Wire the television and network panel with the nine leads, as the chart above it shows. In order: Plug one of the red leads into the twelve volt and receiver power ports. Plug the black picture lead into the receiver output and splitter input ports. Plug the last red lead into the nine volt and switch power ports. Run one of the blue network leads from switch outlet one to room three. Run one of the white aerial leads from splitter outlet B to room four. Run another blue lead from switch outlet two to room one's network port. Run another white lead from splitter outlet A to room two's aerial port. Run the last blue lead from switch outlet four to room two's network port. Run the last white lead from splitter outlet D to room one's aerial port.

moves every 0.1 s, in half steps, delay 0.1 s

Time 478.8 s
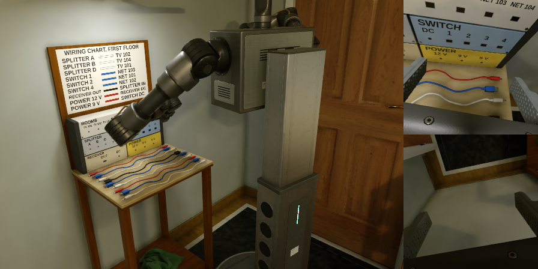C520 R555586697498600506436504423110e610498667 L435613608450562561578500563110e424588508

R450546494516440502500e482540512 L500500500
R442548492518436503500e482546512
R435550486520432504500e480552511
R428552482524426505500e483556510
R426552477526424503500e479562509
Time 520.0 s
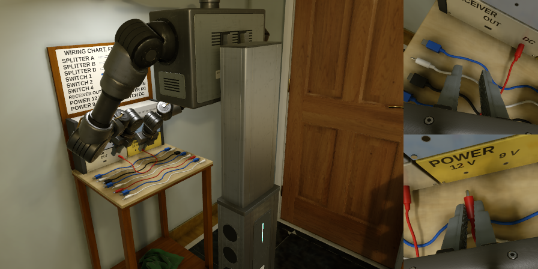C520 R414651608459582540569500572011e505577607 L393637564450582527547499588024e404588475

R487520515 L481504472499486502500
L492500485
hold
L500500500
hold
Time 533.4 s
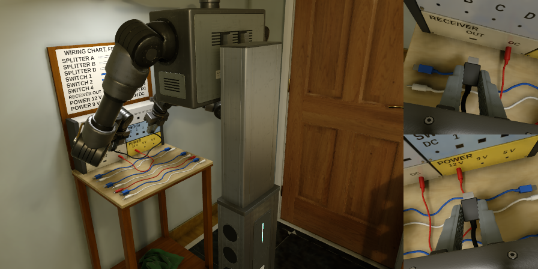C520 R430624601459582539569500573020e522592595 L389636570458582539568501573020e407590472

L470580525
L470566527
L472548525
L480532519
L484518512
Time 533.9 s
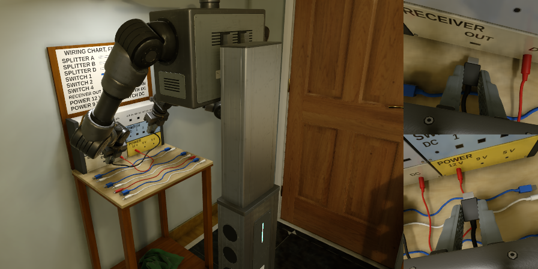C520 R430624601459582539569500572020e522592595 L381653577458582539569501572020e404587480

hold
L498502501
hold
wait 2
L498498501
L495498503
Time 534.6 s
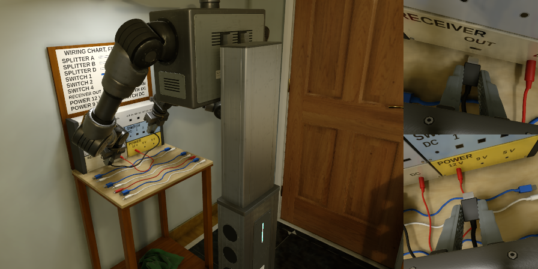C520 R430624601459582539569500572020e522592595 L380655578458582539569501572020e405586483

L494500507
L493500509
L491500508
L492500506
L494500507
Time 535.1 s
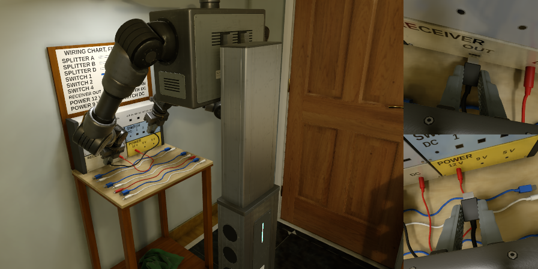C520 R430624601459582539569500572020e522592595 L378655580458582539569501573020e404585485

L494500507
L491500508502500501500
L489500509
L487500511
L486500513
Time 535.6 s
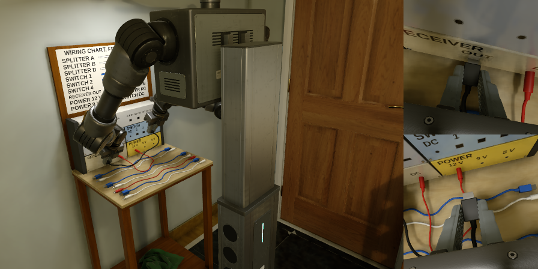C520 R430623601459582539569500572020e522592595 L377655581458582539569500572020e404585487

L484500514
L481500517
L481500515
L498500501502500501500
hold
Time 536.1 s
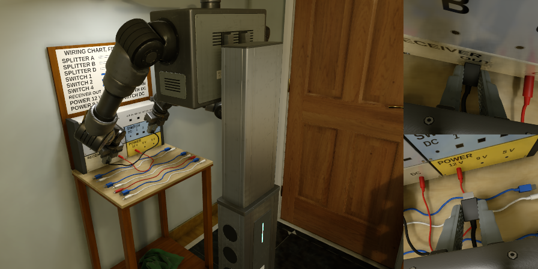C520 R431623601459582539569500572020e522592595 L376655582459582539569501572020e404584489

hold
hold
hold
hold
L500498500
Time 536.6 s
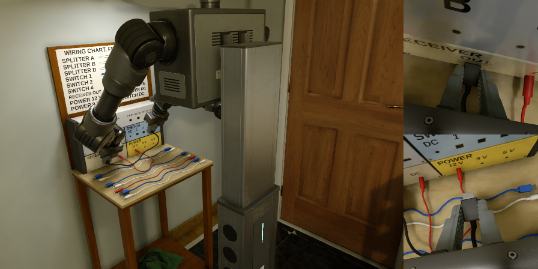C520 R430623601459582539569500572020e522592595 L376655582459582540569500572020e404584488

L502498499
L503498497
hold
hold
hold
L501498498
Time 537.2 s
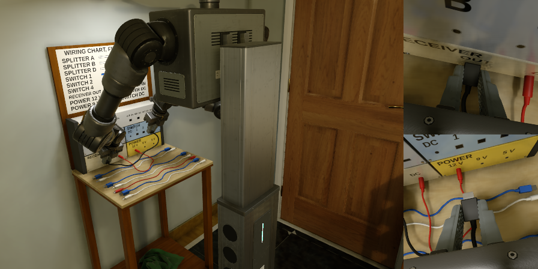C520 R430624601459582539569500572020e522592595 L376655582459582540569500572020e404584487

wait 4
L500500500
hold
hold
hold
L501500498500500500512
hold
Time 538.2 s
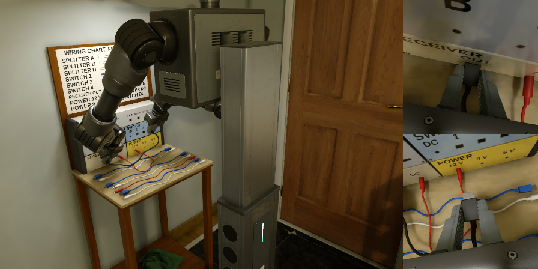C520 R430624601459582539569500572020e522592595 L376655582459582540569500572020e404584487

hold
hold
L502496501
L503492497
R499500498 L506484493
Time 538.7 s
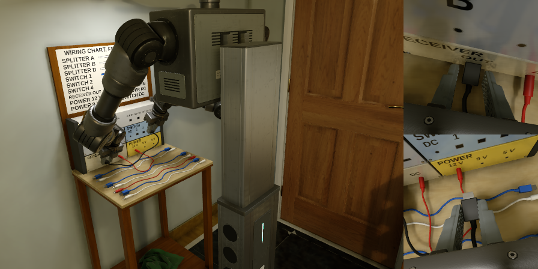C520 R430624601459582539569500572020e522592595 L376655582459582540569500572032e404584487

R490498491 L512470487
R476498481 L519454483
R459498468 L528442475
R445498459 L536434469
R432496454 L540428461
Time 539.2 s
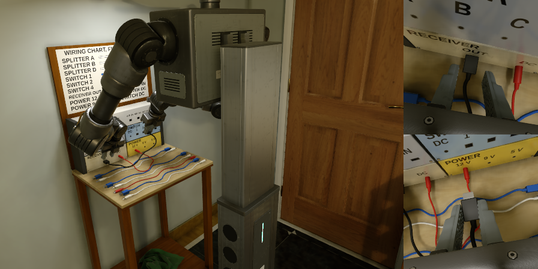C520 R425624598459582539569500572020e517591595 L380645578458582540569500572032e402585480

R426500454 L541428458500498500500
R431508466 L536434454500496500500
R437516486 L522444450500492500500
R447526510 L503462445498484499500
R456532525 L482478439498478499500
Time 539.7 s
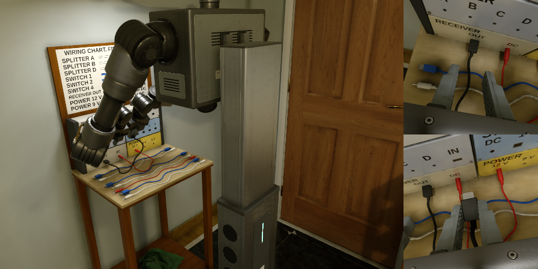C520 R407625589459582540569499572020e499581594 L389628566457581539567499574032e408591470

R462534531 L463494433500472500500
R469530529 L451502430500468500500
R479520521 L450506434500470500500
R488512513 L460506445500476500500
L474504461499482502500
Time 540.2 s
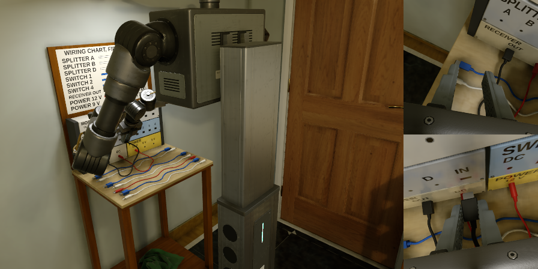C520 R398633595459582539569500572020e491574597 L380625550450582528548499588032e411594460

L484502477498488501500
R502500501
hold
hold
hold
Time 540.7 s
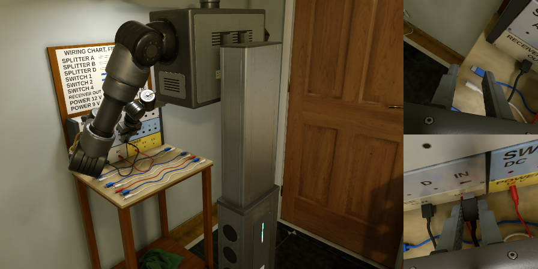C520 R397633596459582539569500572020e490573597 L376626544447582522539500592032e410593457

R498500501
R495500505
R491500508502500501500
R491500508
R491500508
R491498508
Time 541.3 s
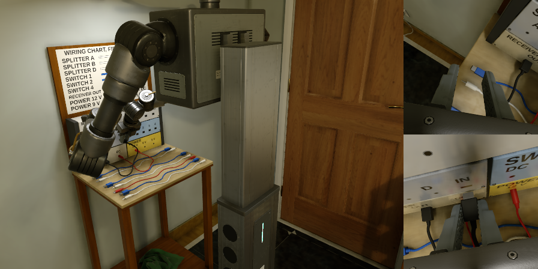C520 R396634598459582540569499572020e489572597 L376626544447582522539500592032e410593457

R491498508
R493500509
R493500509
R491500510
R488500511
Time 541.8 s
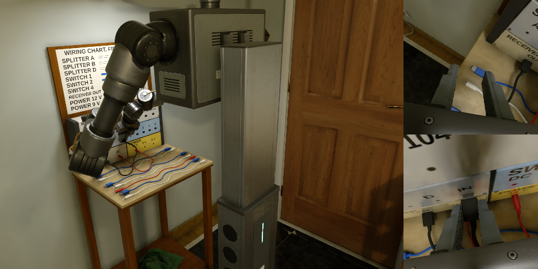C520 R394634599459582540569499573020e487571597 L376626544447582523539500592032e410593457

R486500513
R485500515
R482500518
R483500516
R482500518
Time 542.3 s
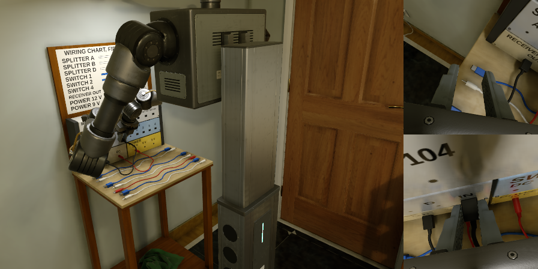C520 R393633600459583539569499573020e486570596 L376626544447582523539500592032e410593457

R477500523
R474500526
R495502505501500502500
hold
R495504505501500502500
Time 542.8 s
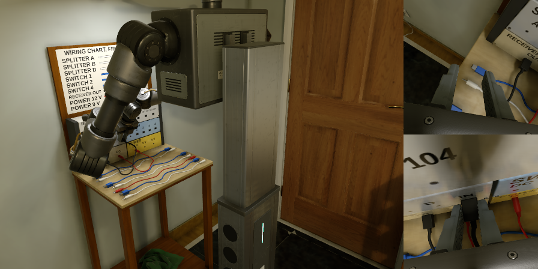C520 R393633600460583539569499573020e485569596 L377626543447582523539500592032e410593457

hold
hold
hold
R497500503499500502500
R499500502
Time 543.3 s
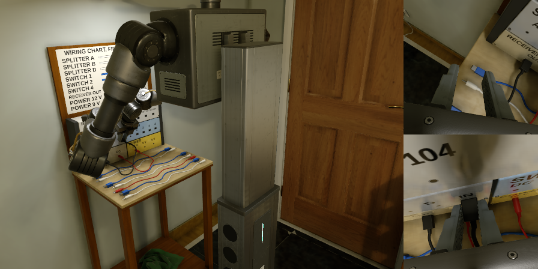C520 R393633600460583540569499573020e486569596 L376626544447582523539500592032e410593457

hold
hold
hold
hold
Le496498493
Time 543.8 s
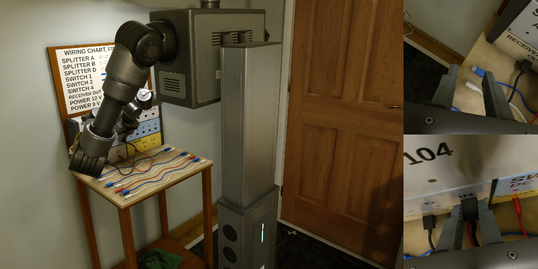C520 R393633600459582539569500573020e486570597 L376626544447582523539500592032e410593457

R500500500
R500500500502500501512 L500500500500500500497
L502500499500498500500e491494493
L509500498500496500500e490492493
L511500497500496500500e490494497
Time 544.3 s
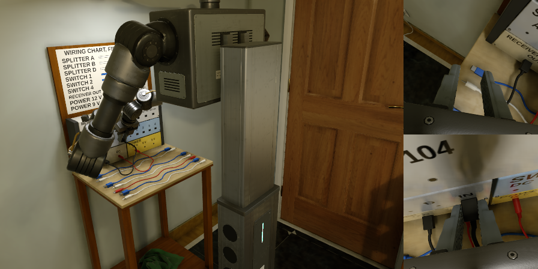C520 R393633600459582540569499573025e486570597 L376626544447582522539500592029e409593456

L513500498500496500500e491496502
L518502495500492500500e491494504
L527502493500488500500e488492505
L531502494500486500500e487492509
R500500500 L533502495500486500500e490496512
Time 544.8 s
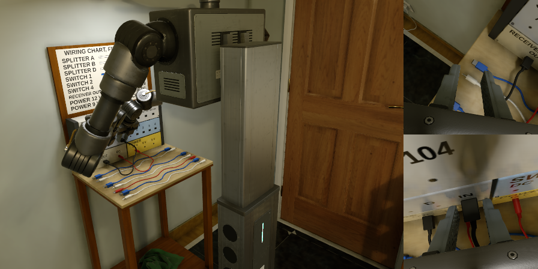C520 R393633600459582540569499573032e486570597 L381626543446582519533500594029e406591456

Re505508495 L524502494500490500500e497498510
Re511518491 L511500497
Re515524485
Re515526483
R501494498 L509502498500496500500
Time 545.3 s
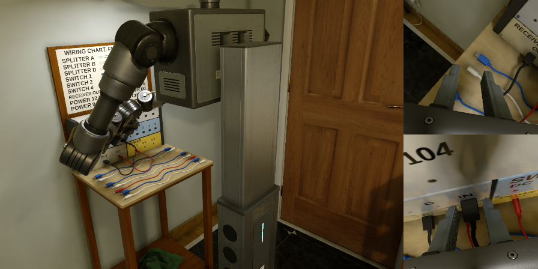C520 R393634600459582540569499573032e488573595 L385627542444582515526500597029e405590457

R503488497 L523506494500488500500
R510478493500502500500 L531508492500482500500
R519466485 L536510489500480500500
R533456472500504500500 L530510488500480500500
R547452459500510500500 L524512488500480500500
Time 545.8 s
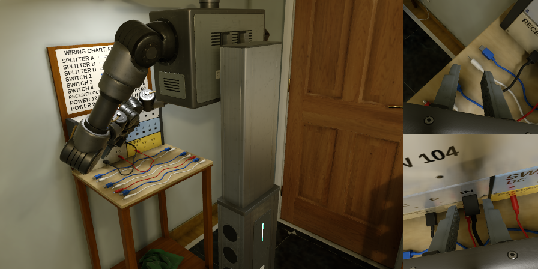C520 R395629598459582540569499572032e491576594 L391628540443582509515500599029e405590460

R563462455500516500500 L520516487500480500500
R575478461500522500500 L518516487500482500500
R586494481500526500500 L516518488498482499500
R592504505500526500500 L512518489498480499500
R598510528500528500500 L510520488501480498500
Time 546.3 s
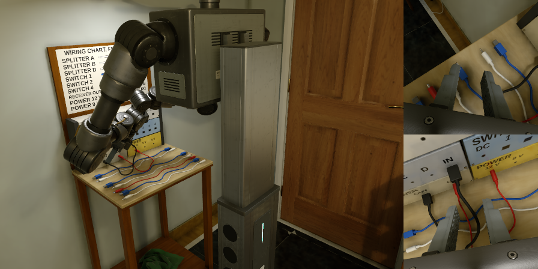C520 R412621589465582545579500561032e502586591 L396632537442582499498500600029e406591463

R601514545501528498500e577522528 L510520488500482500500
R603516554501528498500e580516533 L510522486500482500500
R605518557500528500500e583512530 L510520486500480500500
R601516554502528501500 L510520486500480500500
R601516554502528501500 L510520488500482500500
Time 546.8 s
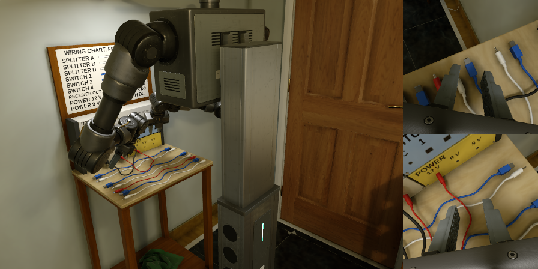C520 R438624600477582552592501540032e522591597 L399638533444582489480500598029e409592465

R595518548500528500500 L510520488500482500500
R586522541500530500500 L508520486500480500500
R570526526501532498500 L508520486500480500500
R555532511501534498500 L510522488500482500500
R540536497500536500500 L510522488500482500500
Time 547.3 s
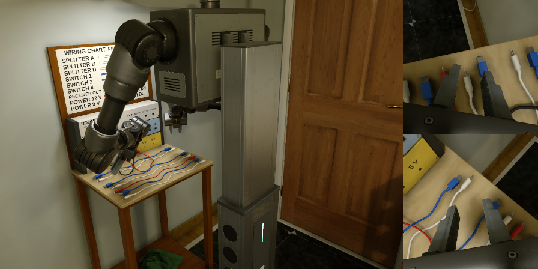C520 R461629611491582557599501514032e540592602 L401643530446582479463500593029e412594466

R532540488500538500500 L510520486500480500500
R528540483500538500500 L510520486500480500500
R525540484500538500500 L510520486500482500500
R526542482500538500500 L510518488500484500500
R526542482498538499500 L507516490500484500500
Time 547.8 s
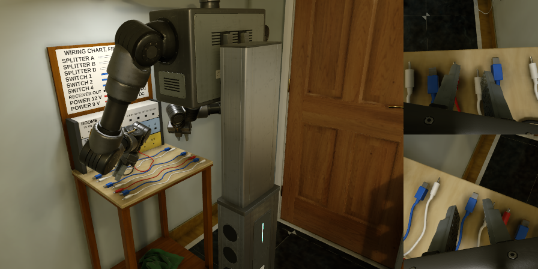C520 R470640609510582557598501480032e539594599 L404649527451582470448500585029e415595467

R526540482498538499500 L507516491501486498500
R526540482500538500500 L507516491500486500500
R526538482500536500500 L507512491500488500500
R521534483500530500500 L505508495500492500500
R516526488500524500500e492504491 L503506497500494500500
